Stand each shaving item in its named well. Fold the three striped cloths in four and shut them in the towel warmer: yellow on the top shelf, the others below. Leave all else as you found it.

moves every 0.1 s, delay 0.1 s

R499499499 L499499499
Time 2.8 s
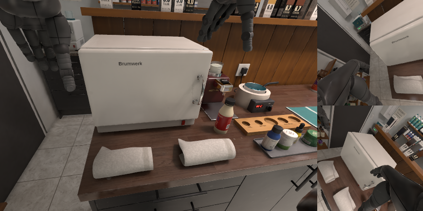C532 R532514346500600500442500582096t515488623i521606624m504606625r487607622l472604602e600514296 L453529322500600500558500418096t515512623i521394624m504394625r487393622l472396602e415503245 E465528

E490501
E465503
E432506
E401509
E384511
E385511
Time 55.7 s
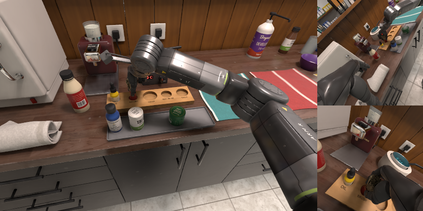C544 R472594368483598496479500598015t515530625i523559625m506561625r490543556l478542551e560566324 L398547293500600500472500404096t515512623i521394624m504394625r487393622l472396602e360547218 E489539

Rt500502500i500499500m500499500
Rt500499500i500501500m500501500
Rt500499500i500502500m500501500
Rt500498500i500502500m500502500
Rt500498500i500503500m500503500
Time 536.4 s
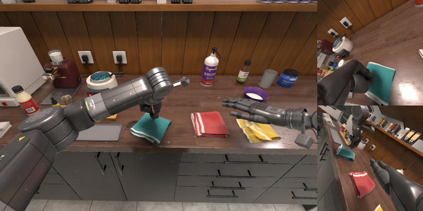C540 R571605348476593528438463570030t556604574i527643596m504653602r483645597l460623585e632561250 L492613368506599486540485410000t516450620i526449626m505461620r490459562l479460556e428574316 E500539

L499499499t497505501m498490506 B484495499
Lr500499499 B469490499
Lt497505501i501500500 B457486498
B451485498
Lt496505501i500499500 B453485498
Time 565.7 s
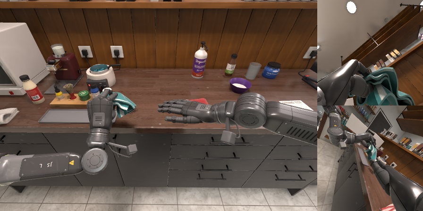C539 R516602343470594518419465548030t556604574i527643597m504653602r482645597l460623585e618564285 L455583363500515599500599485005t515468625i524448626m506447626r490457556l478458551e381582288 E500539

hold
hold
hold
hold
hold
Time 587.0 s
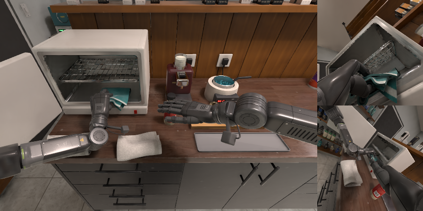C540 R516602343470594518419465548030t556604574i527643597m504653602r482645597l460623585e618564285 L439607395493535594502594466005t515468625i524448626m506448626r490457556l478458551e387585293 E500539

L500498505
L500498504
L500499502
hold
hold
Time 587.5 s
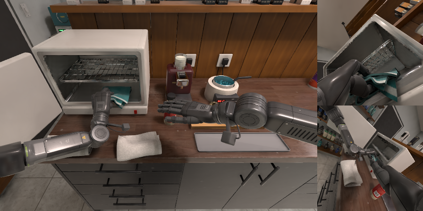C540 R516602343470594518419465548030t556604574i527643597m504653602r482645597l460623585e618564285 L439606398493535594502594466005t515468625i524448626m506448626r490457556l478458551e389585294 E500539

hold
L500499500
L501499501500501500500
L501499502e502497503
L501499503
L502498505
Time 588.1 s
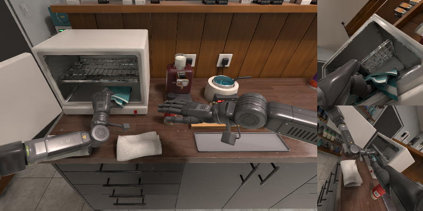C540 R516602343470594518419465548030t556604574i527643597m504653602r482645597l460623585e618564285 L440607399494535594502594466005t515468625i524448626m506448626r490457556l478458551e389585295 E500539

L503499505
L502499505
L501499504
L502499504500501500500
L502498505
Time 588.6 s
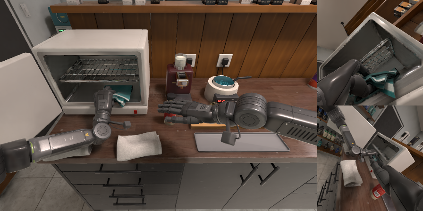C540 R516602343470594518419465548030t556604574i527643597m504653602r482645597l460623585e618564285 L441607401494535594502594465005t515468625i524448626m506448626r490457556l478458551e391585296 E500539

L502499505
L502499505
L502499504
L502499505500501500500
L502499505
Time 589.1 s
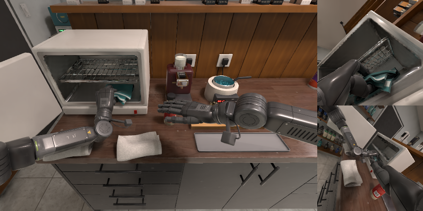C540 R516602343470594518419465548030t556604574i527643597m504653602r482645597l460623585e618564285 L442607404495535594502594465005t515468625i524448626m506448626r490457556l478458551e393585298 E500539

L502499505
L502499504
L502499504
L502498504
L502498505500501500500
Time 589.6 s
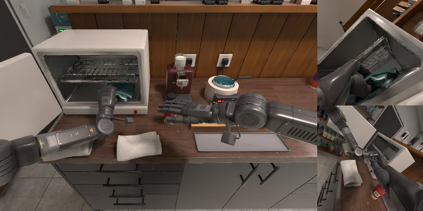C540 R516602343470594518419465548030t556604574i527643597m504653602r482645597l460623585e618564285 L443607407496535594501594465005t515468625i524448626m506448626r490457556l478458551e395586299 E500539

L502499505
L501499505
L502499504
L502499504
L502499504e506497505
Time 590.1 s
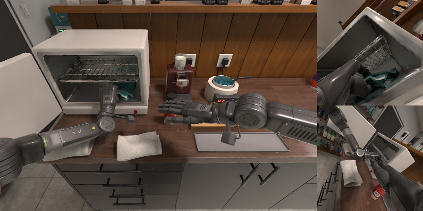C540 R516602343470594518419465548030t556604574i527643597m504653602r482645597l460623585e618564285 L444607410497535594501594465005t515468625i524448626m506448626r490457556l478458551e397586301 E500539

L502499504500501500500
L501498503
L500499501
L500499500
hold
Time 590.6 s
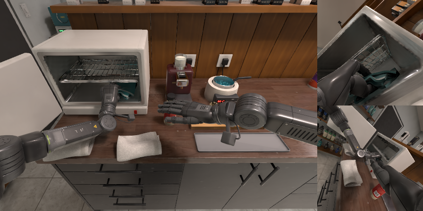C540 R516602343470594518419465548030t556604574i527643597m504653602r482645597l460623585e618564285 L445607412497535594501594465005t515468625i524448626m506448626r490457556l478458551e399585302 E500539

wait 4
L500499500
L500499501
L501498502
L501498503
L501498504
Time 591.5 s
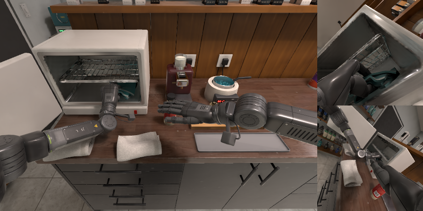C540 R516602343470594518419465548030t556604574i527643597m504653602r482645597l460623585e618564285 L445607413497535594501594465005t515468625i524448626m506448626r490457556l478458551e400585302 E500539

L501499505
L501499505
L501499505
L501498505
L501498505
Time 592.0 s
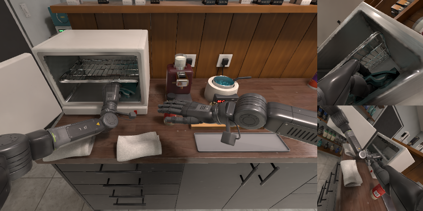C540 R516602343470594518419465548030t556604574i527643597m504653602r482645597l460623585e618564285 L445607416497535594501594465005t515468625i524448626m506448626r490457556l478458551e402585304 E500539

L501499504
L501499505501501499500
L501499505
L501499504500500500500
L501499503
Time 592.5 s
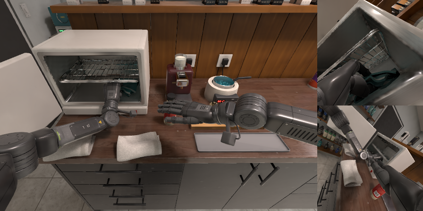C540 R516602343470594518419465548030t556604574i527643597m504653602r482645597l460623585e618564285 L446607419499534594501594466005t515468625i524448626m506448626r490457556l478458551e405586305 E500539

L500498502
L500498501
hold
hold
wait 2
Li499494502m498494500
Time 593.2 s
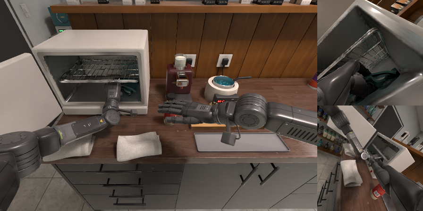C540 R516602343470594518419465548030t556604574i527643597m504653602r482645597l460623585e618564285 L446607420498534594501594466005t515468625i524448626m506448626r490457556l478458551e406586306 E500539

hold
Li499494501m498494500
Lt504472486i498494501m499494499
Li497494501m500494499
Li497494501m500494499
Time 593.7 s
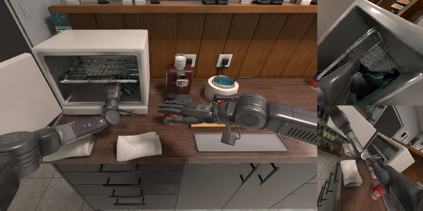C540 R516602343470594518419465548030t556604574i527643597m504653602r482645597l460623585e618564285 L446607420498534594501594466007t515455621i523432629m504432627r490457556l478458551e406586306 E500539

L500499499i498494500m500498498
Li499494500
Li500494500
Li501494499
Li501494499
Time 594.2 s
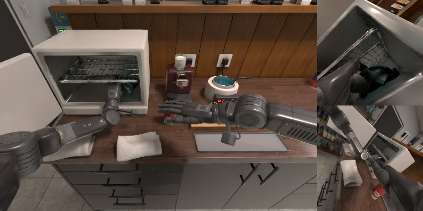C540 R516602343470594518419465548030t556604574i527643597m504653602r482645597l460623585e618564285 L446607420498534594501594466008t517444617i521416629m504425626r490457556l478458551e407586306 E500539

Li501494499
Li500494499
Li500494499
Li500494499
hold
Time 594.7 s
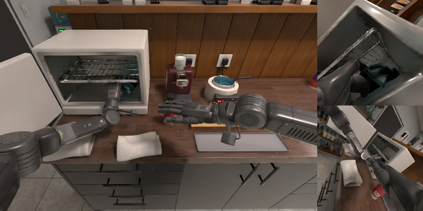C540 R516602343470594518419465548030t556604574i527643597m504653602r482645597l460623585e618564285 L447607420498534594501594466009t518442615i521410628m504425626r490457556l478458551e407586306 E500539

hold
L499499496i501500500
L499499493
L499499490
L500499488i500499500
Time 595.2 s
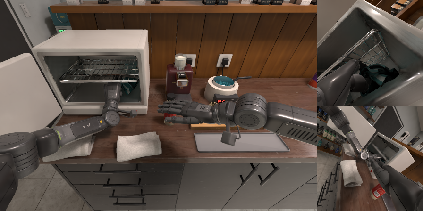C540 R516602343470594518419465548030t556604574i527643597m504653602r482645597l460623585e618564285 L446607419498534594501594466009t519440614i522408628m504424626r490457556l478458551e405586305 E500539

L500499486
L500499484
L499498484i500501500e489497495
L500498484
L500498484i500503500
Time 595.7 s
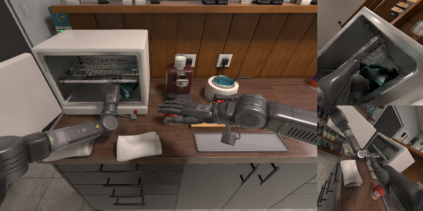C540 R516602343470594518419465548030t556604574i527643597m504653602r482645597l460623585e618564285 L446607412498534594501594466009t519440614i522407628m504424626r490457556l478458551e400586302 E500539

L500499484i500505501
L500499484i500506501
L500499485
L500499486i500501500
L500499488i500501500
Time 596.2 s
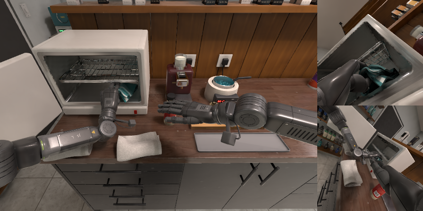C540 R516602343470594518419465548030t556604574i527643597m504653602r482645597l460623585e618564285 L447607404498534594501594466007t519440614i522411628m504424626r490457556l478458551e395586299 E500539

L500499491
L499499494i499503500
hold
Li500503500
Li500504500
Li500505500
Li500505500
Li500505500
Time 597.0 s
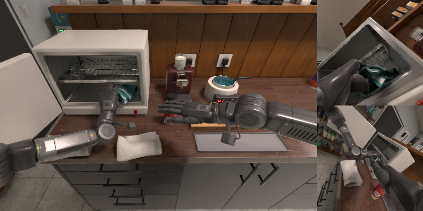C540 R516602343470594518419465548030t556604574i527643597m504653602r482645597l460623585e618564285 L446607401498534594501594466005t519440614i522415628m504424626r490457556l478458551e393586297 E500539

Li500505500
Li499505500
L500499500i499505500
L500499502
L500498504
L500498505i500505500e503496504
L500498505
L500499505
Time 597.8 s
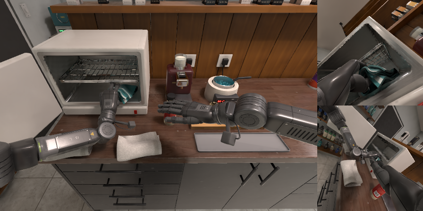C540 R516602343470594518419465548030t556604574i527643597m504653602r482645597l460623585e618564285 L447607403498534594501594466005t518440614i521416628m504424626r490457556l478458551e394586298 E500539

L500499504
L500499505
L500499505
L500499505
L499498505
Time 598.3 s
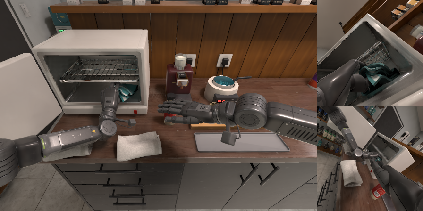C540 R516602343470594518419465548030t556604574i527643597m504653602r482645597l460623585e618564285 L447607406498534594501594466004t518440614i522416628m504424626r490457556l478458551e396586300 E500539

L499498505
L500498505
L500499505
L500498505
L500499505
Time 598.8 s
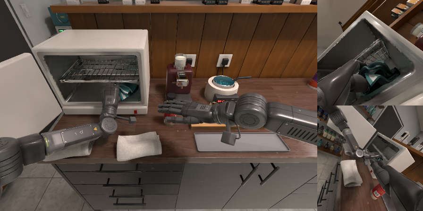C540 R516602343470594518419465548030t556604574i527643597m504653602r482645597l460623585e618564285 L447607409498534594501594466004t518440614i522416628m504424626r490457556l478458551e398586301 E500539

L500498505
L500499505
L499498505
L500499505
L500498505
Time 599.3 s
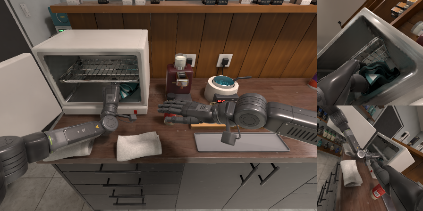C540 R516602343470594518419465548030t556604574i527643597m504653602r482645597l460623585e618564285 L447607412498534594501594466004t518440614i522416628m504424626r490457556l478458551e400586302 E500539

L500499505
L499498505
L500499505
L500498504
L500499505
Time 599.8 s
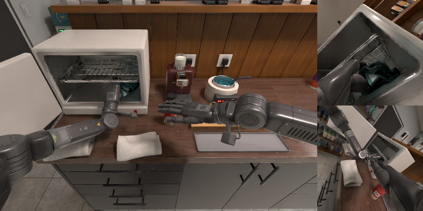C540 R516602343470594518419465548030t556604574i527643597m504653602r482645597l460623585e618564285 L447607415498534594501594466004t518440614i522416628m504424626r490457556l478458551e402586304 E500539

L500498505
L500499505
L500499505
L499499505
L500498504
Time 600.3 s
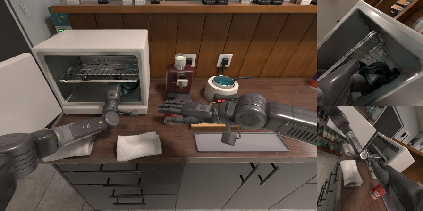C540 R516602343470594518419465548030t556604574i527643597m504653602r482645597l460623585e618564285 L447607418498534594501594466004t518440614i522416628m504424626r490457556l478458551e405586305 E500539

L499498503
L500499502
hold
hold
hold
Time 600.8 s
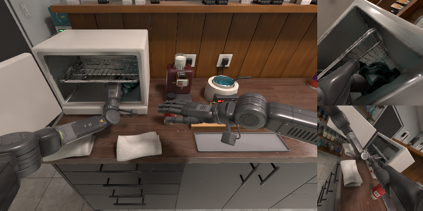C540 R516602343470594518419465548030t556604574i527643597m504653602r482645597l460623585e618564285 L447607420498534594501594466004t518440614i522416628m504424626r490457556l478458551e407586306 E500539

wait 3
Lt495517509i499505499
Lt495525510
Li500505499
Lt497517503i500506499
hold
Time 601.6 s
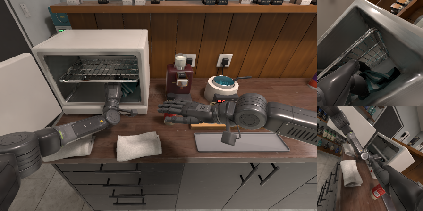C540 R516602343470594518419465548030t556604574i527643597m504653602r482645597l460623585e618564285 L447607420498534594501594466022t514462623i521422627m504428625r490457556l478458551e407586306 E500539

Li500505499
Li500502499
hold
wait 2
L499499492e494496498
L499499485
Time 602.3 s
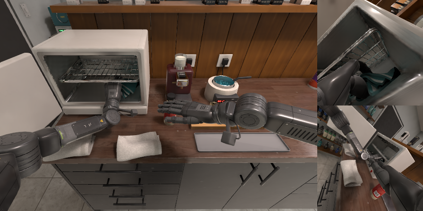C540 R516602343470594518419465548030t556604574i527643597m504653602r482645597l460623585e618564285 L447607420498534594501594466026t512469624i521427625m504428625r490457556l478458551e407586306 E500539

L499499480500500501500
L500499480
L500499481
L500499484
hold
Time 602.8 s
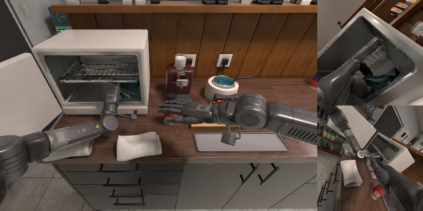C540 R516602343470594518419465548030t556604574i527643597m504653602r482645597l460623585e618564285 L447607411498534594500594466026t512469624i521427625m504428625r490457556l478458551e400586303 E500539

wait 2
L500499499
hold
L500499497
L500499493
L500498487
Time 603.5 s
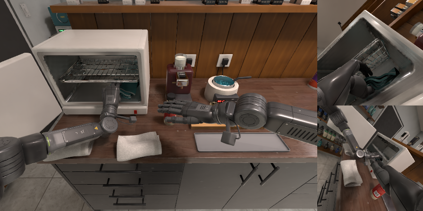C540 R516602343470594518419465548030t556604574i527643597m504653602r482645597l460623585e618564285 L447607410498534594500594466026t512469624i521427625m504428625r490457556l478458551e399586301 E500539

L500498479
L501499474
L500500471
L500499472e486499490
L501499471e487498490
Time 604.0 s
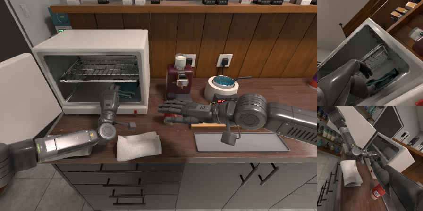C540 R516602343470594518419465548030t556604574i527643597m504653602r482645597l460623585e618564285 L447607400498534594500594466026t512469624i521427625m504428625r490457556l478458551e393587297 E500539

L501499473e489499491
L501499476500500499500
L501499481
L501498486
L501499490
